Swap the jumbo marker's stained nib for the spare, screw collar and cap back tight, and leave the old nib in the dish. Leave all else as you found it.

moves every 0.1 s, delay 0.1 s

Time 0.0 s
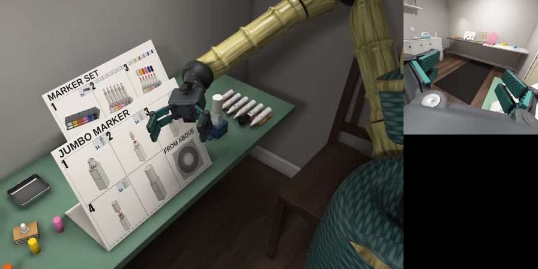C541 R484653431478507403405519523112e601598517

hold
R500498499
R500495499e500495500
R500490500e500490500
R500486500e500485500
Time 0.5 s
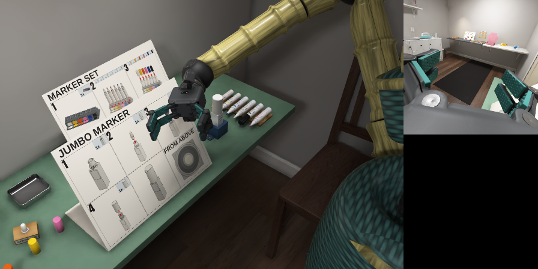C541 R484651431478507403405520523112e601597517

R500482499e500482500
R500478499e501479500
R500474499e502477499
R500475500e502478499
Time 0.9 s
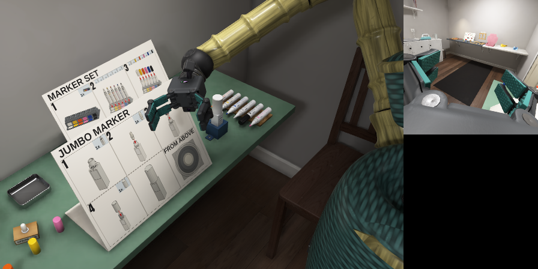C541 R484643431478507403405520523112e601589517

R500478500e501479500
R500480500e500480500
R500480499e500480500
R500481499e499481500
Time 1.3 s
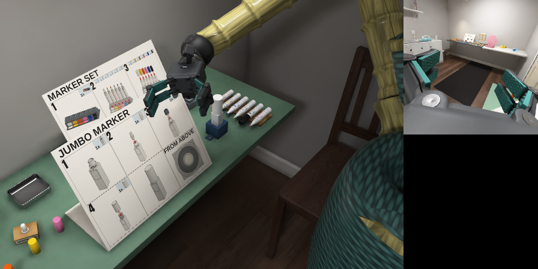C541 R484633431478507403405520523112e602580517

R500482500e499481501
R499480500e499480500
R500480499e500480500
R500479499e500480500
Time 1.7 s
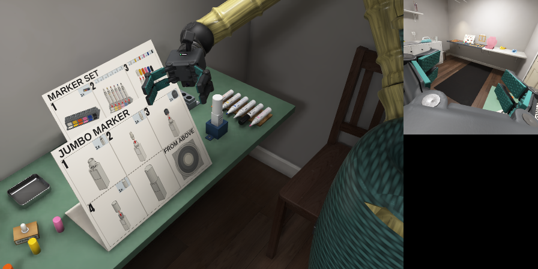C541 R484624431478507403405520522112e602571517

R500480500e500480500
R500479500e500479500
R500478499e500479500
R500480499e500479500
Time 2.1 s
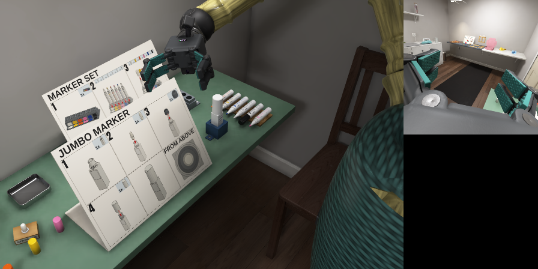C541 R484615431478507403405520522112e602562517

R500481499e500480500
R500480500e500480500
R500480500e500480500
R500479499e500480500
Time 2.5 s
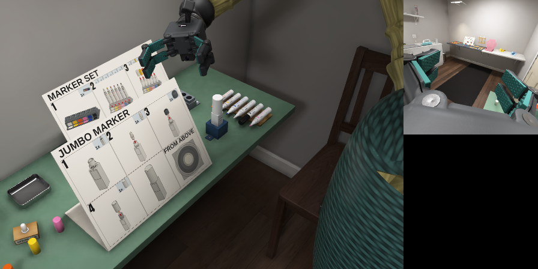C541 R484606431478507403405519523112e602553517

R500480499e500480500
R499480500e500480500
R500481500e499481500
R500481499e500481501
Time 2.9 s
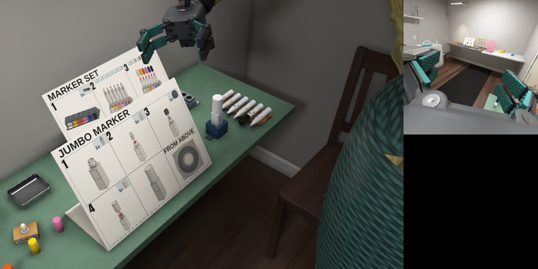C541 R484597431478507403405519523112e602544517

R500483499e499481501
R500487500e498483501
R500492500e498490501
hold
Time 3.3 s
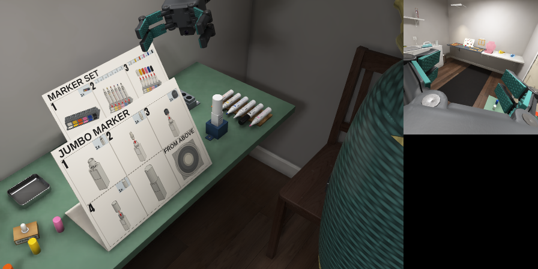C541 R484591431478507403405519523112e601536517

hold
hold
hold
hold
B500500501
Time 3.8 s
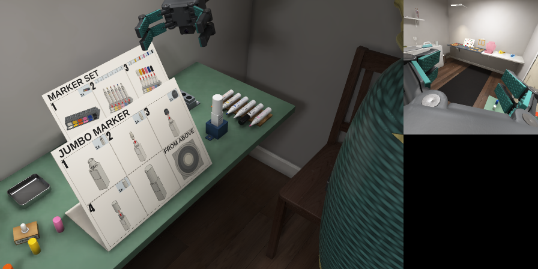C541 R484591431478507403405519522112e601536518

B500500511
B500500528
R498500497 B500500544
B500500554
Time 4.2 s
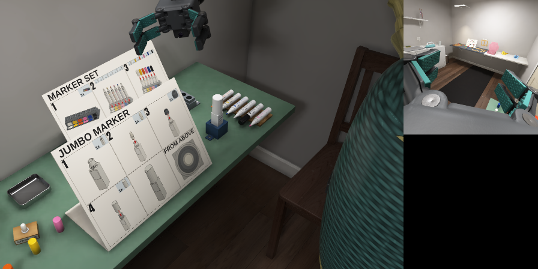C541 R481590424484506402403519517112e595536517

B500500557
R500499499 B500500551
B500500538
B500500520
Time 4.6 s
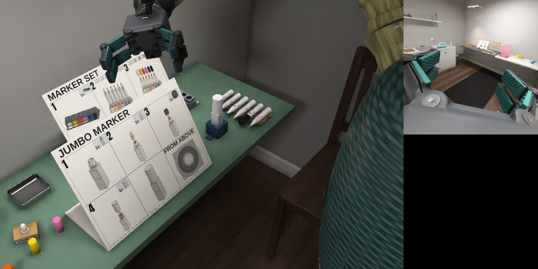C541 R472591403500507400402520502112e570535513

R501499501
R502499502
hold
hold
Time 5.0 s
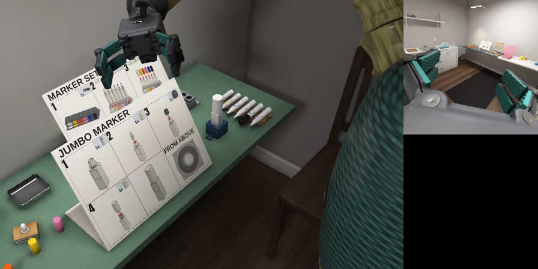C541 R472590400502507400402519499112e565535512

hold
hold
hold
hold
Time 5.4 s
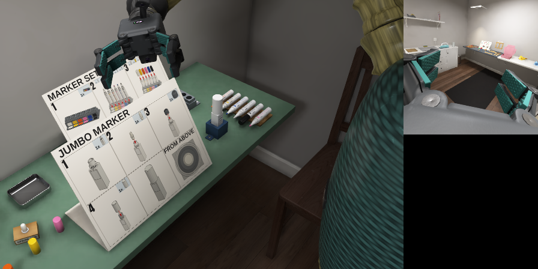C541 R472590400502507400402519500112e565535512

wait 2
R501500500
R503502502501499500500
R505503504502498500500e503503504
R506504507502498500500e505505507
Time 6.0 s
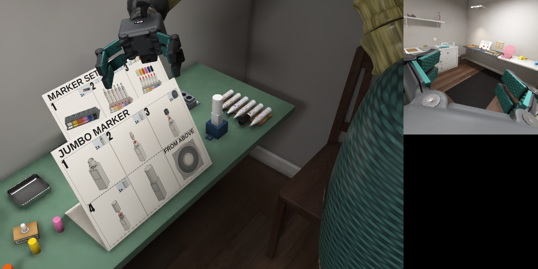C541 R472591401502507400402519499112e566535512

R509506510503498500500e506506508
R511509511504497499500e508506509
R513510513505496499500e509508510
R514512516506495499500e510509511
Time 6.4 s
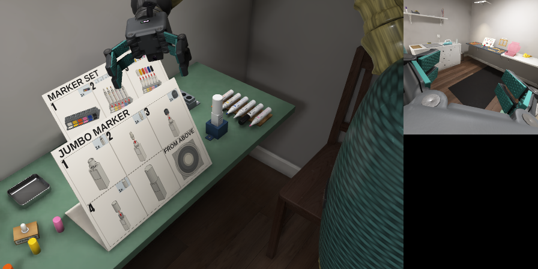C541 R476594405506511401402520497112e569538516

R516514519507495499500e512509513
R517517521508495499500e513511514
R518519523509495499500e514512514
R518522526510495499500e516513515
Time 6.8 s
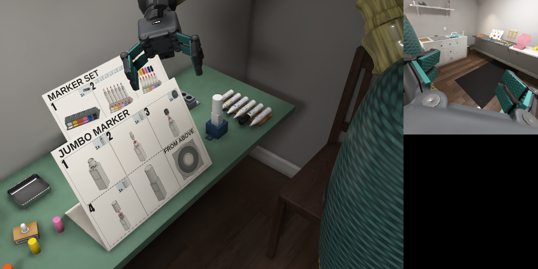C541 R483600413513521403403522492112e574543522

R518524528511495499500e517515516
R519526531512496499500e518516516
R519528533514497498500e520516516
R518530535515497498500e520518516
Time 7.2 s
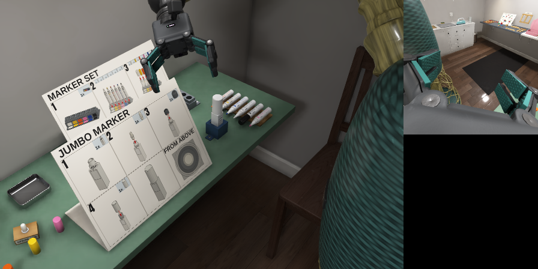C541 R491610426519535408404525490112e582550529

R518532536516497499500e520519515
R516533538516499499500e521520515
R515533540517500498500e522520514
R514534542518501499500e522521513
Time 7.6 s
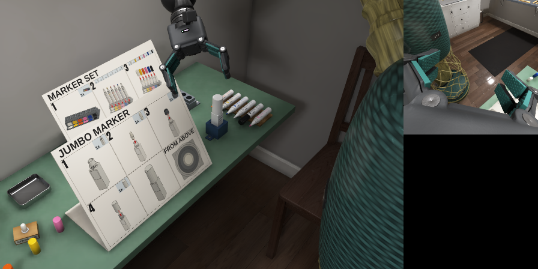C541 R499624442522554419405529494112e592559536

R513534543518502499500e523522513
R512533543518503499500e522522512
R510533543519504499500e520521510
R509532544519505500500e521522509
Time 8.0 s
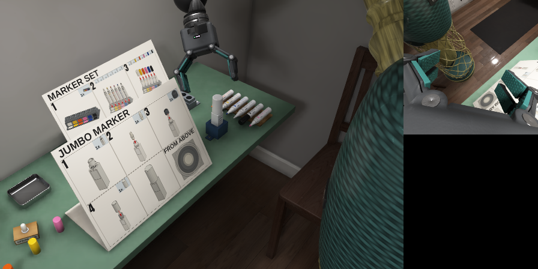C541 R505639461520572434405531505112e602569542

R508530543519506500500e522523509
R508528543518507501500e521522507
R506526542517508501500e520521506
R505523540517508501500e519521506
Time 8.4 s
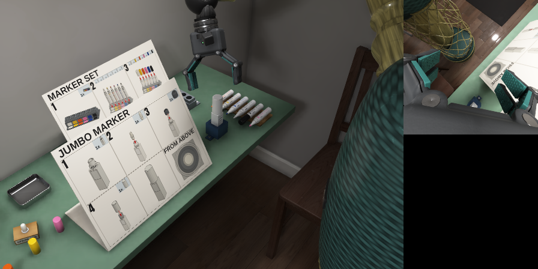C541 R509653480515587453407528522112e612580546

R505522538516508501500e518521505
R505519536515508502500e516519503
R505517534514508502500e517519503
R504514532513508502500e514516502
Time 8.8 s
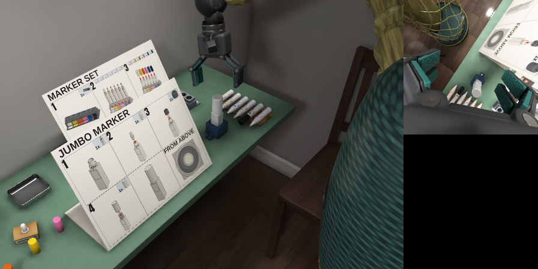C541 R512662497508596473410519539112e621590548

R504513529512508502500e512515501
R503511525511507502500e511513501
R504509522509506502500e511514501
R503507518508506501500e508511501
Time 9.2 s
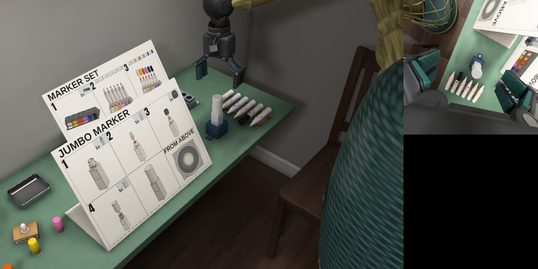C541 R513668510503599488415509552112e627597549

R503506515507505501500e506508500
R501503511506504501500
R501501508504502501500
R501501504502501501500
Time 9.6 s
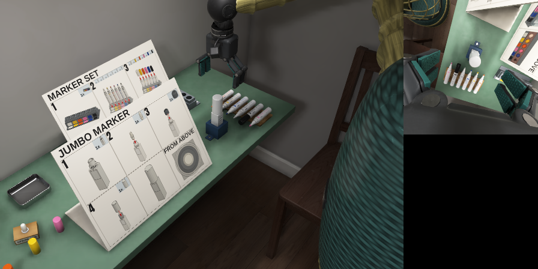C541 R515671518501600498420502559112e630601549

hold
hold
hold
R500500499
hold
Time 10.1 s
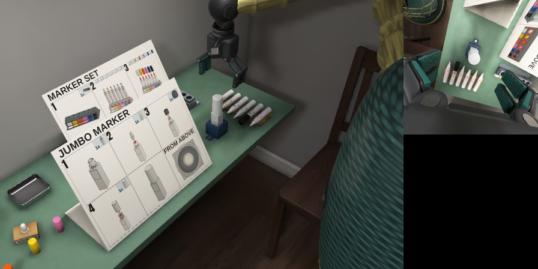C541 R515671519500600500420500560112e631602549

R500500499
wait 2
R497507500500500500478
R494516501500500499460
R494528501500500499460
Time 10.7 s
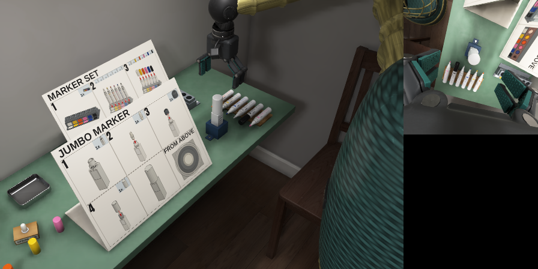C541 R514673519500600500420500560107e630601549

R496536500501500500465
R500536499
R500529499
R500520499e496505501
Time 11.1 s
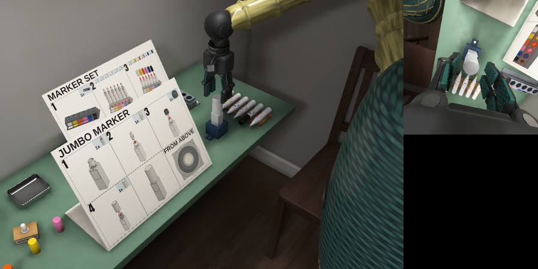C541 R513687519501600500420501560052e625600549

R500513499
R501506500
hold
R500499499
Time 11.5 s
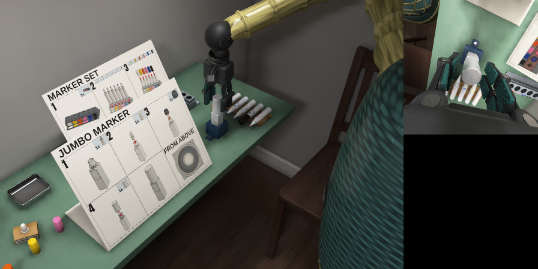C541 R513693519501600500420500560052e623601550

R499499499500500500460
R500500499500500500460
R500500499500500500460
R500499499500500500467
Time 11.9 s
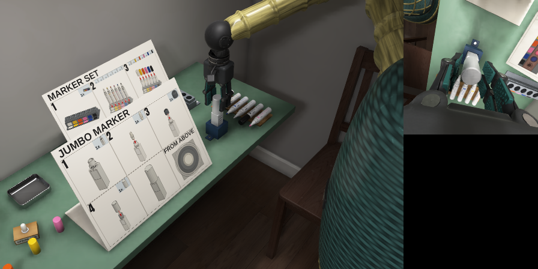C541 R513693519500600500420500560033e624601550

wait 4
R500499500
hold
hold
R500499499500484500500
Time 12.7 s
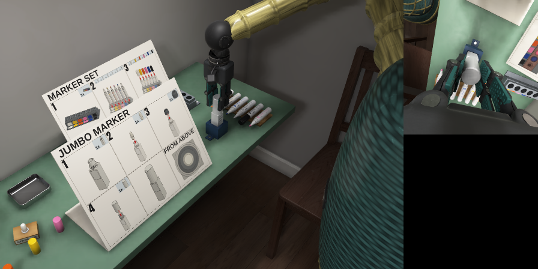C541 R513693519500600500420500560031e624601550

R500499499500466500500
R500499499500456500500
R500499499500452500500e500501500
R500499499500451500500
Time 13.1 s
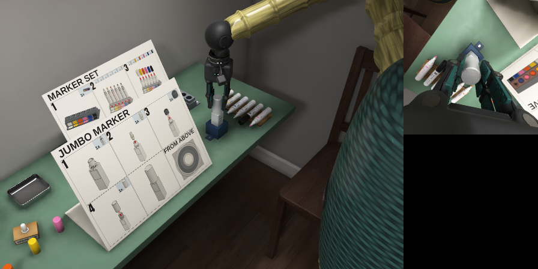C541 R513693519500600500401500513031e623600550

R500499499499450500500
R500499499499450500500e500502500
R500499499500450500500
R500499499500450500500
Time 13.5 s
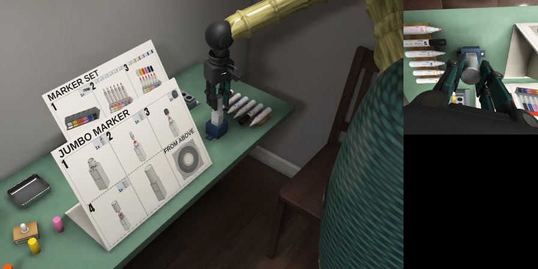C541 R512693520500600500419500441031e624601550

R500499499500451499500e498499500
R500499499500451499500
R501499499500450499500
R501499499500450500500
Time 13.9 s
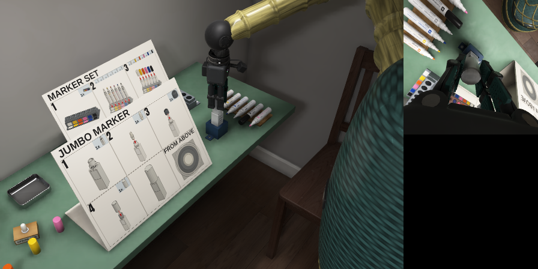C541 R512693520500600500481500402031e624601550

R501499499500450499500e501502501
R500499499500450499500
R500499499500450499500
R501499499500450499500
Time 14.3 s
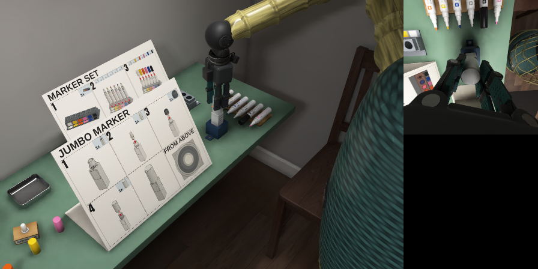C541 R512693519500600500554500416031e624601550

R501499499500450500500
R501499499500450500500e501502500
R500499500500450499500
R500499500500450499500
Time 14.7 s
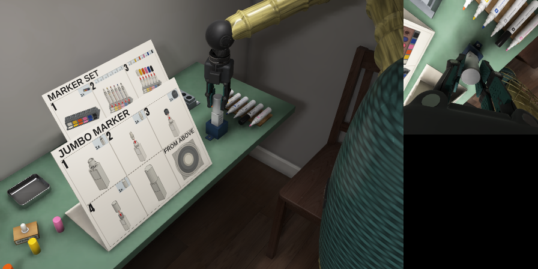C541 R513693519499600500597501477031e624601550

R500499499500451499500
R501499499501451500500e500501500
R501499499501450500500
R500499500500450500500
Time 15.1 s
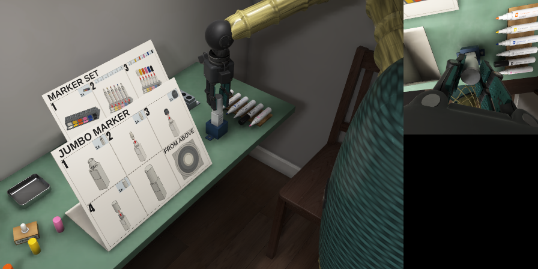C541 R513693519500600500587500550031e624601550

R500499500500454499500e498500500
R500499500500460499513
R500499499501475500500
hold
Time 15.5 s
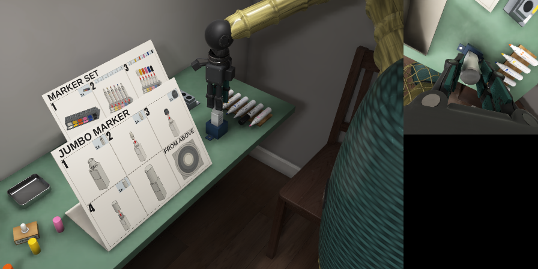C541 R513693519500600500540500592043e624601550

R500499499500499500500
R500500500500502500500
R500500500500515500500
R500499499500531500500
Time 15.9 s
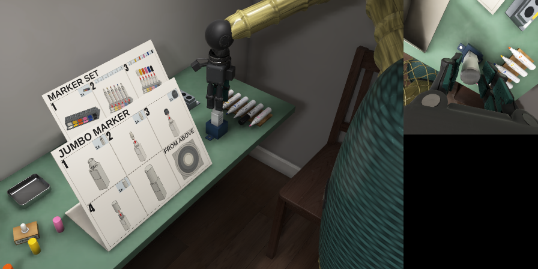C541 R513693519500600500540500591044e624601550

R500499499500542500500
R500500499500548500500e499501500
R500500499500549500500
R500500500500550500500
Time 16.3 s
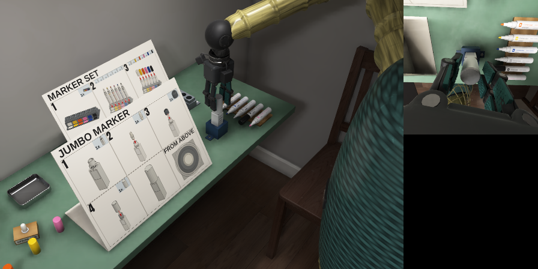C541 R513693519500600500588500548044e624601550

R500499500500550500500e500501500
R500499499500550500500
R500500499500550500500
R500499499500550500500e500502500
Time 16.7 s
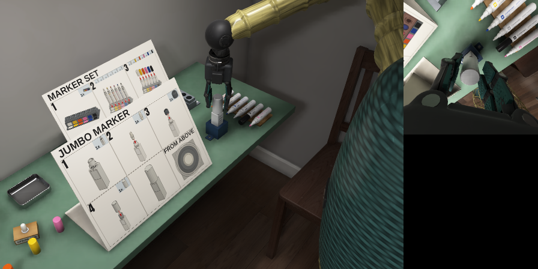C541 R513693519500600500597500475044e624601550

R500499499500549500500
R500500499500549499500
R500499499500550500500
R500499499500550500500
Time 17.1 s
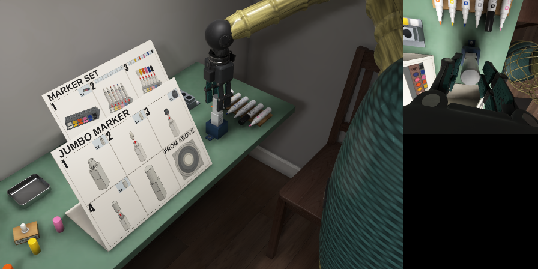C541 R513693519500600500553500415044e624601550

R500500500500550500500e500502500
R500500500500550500500
R500500499500550500500
R500499499500550500500
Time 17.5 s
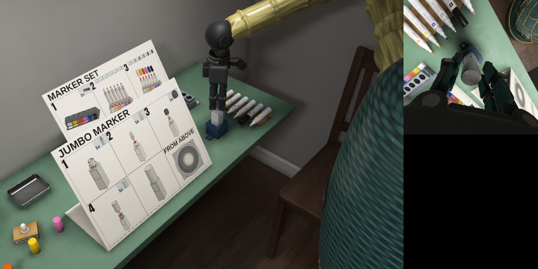C541 R513693519500600500480500402044e624601550

R500499499500549499500e498500500
R500499499500549500500
R500500500500550500500
R500500500500550500500
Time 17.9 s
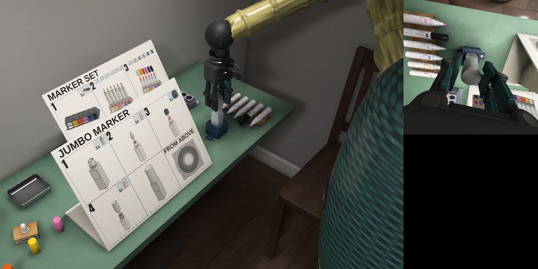C541 R513693519500600500418500442044e624601550

R499499499500550500500e499501500
R499499499500550500500
R500500499500549500500
R500500499500546500500
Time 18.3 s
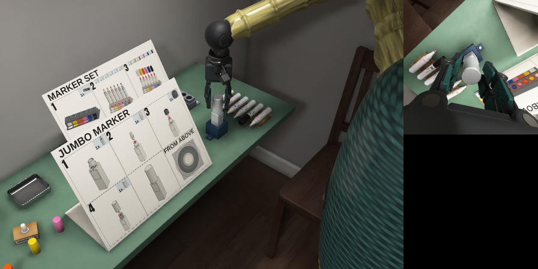C541 R512693519500600500401500515044e624601550

R500499499500541500500e500502500
R500499500500526500500
R501500500500510500500
hold
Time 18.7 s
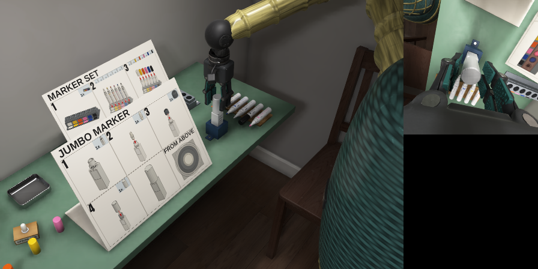C541 R513693519500600500420500560044e624601550

R500499499500500500460
R499499499500500500460
R500499499500500500461
R500500499
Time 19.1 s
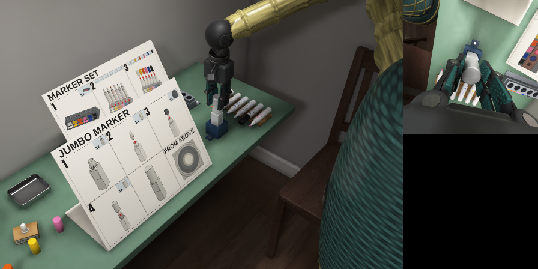C541 R513693519500600500420500561031e624601550

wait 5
R500501499
hold
hold
R500501499500483500500
R500501499500466500500
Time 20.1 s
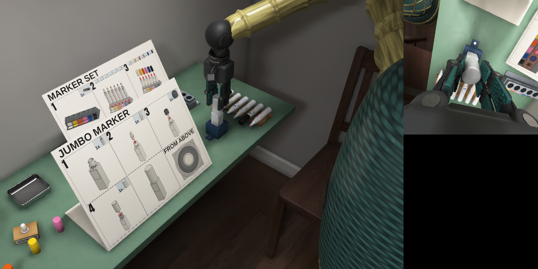C541 R513693519500600500420500561031e624601550

R500501499500456500500e499501500
R500501499500452500500
R500501499500450500500
R500501499500449500500e499500500
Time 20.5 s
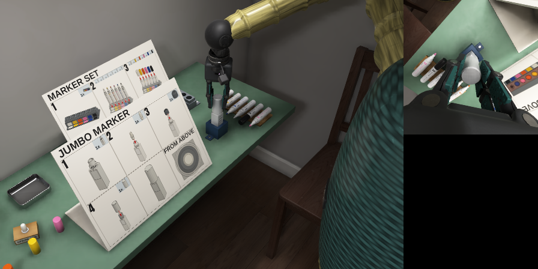C541 R512693519500600500400500504031e624601550

R500501499500449500500
R501501499500450500500e500503500
R501501499500450500500
R501501499500449500500
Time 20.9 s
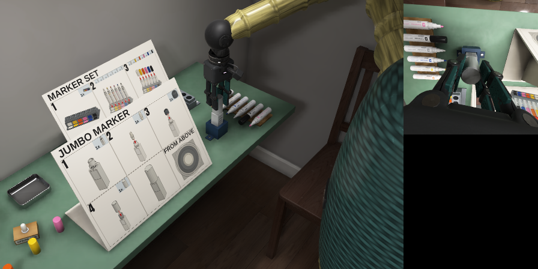C541 R512693519500600500425500434031e624601550

R500501499500449499500
R500501499500450499500e498500500
R500501500500450499500
R501501500500449500500
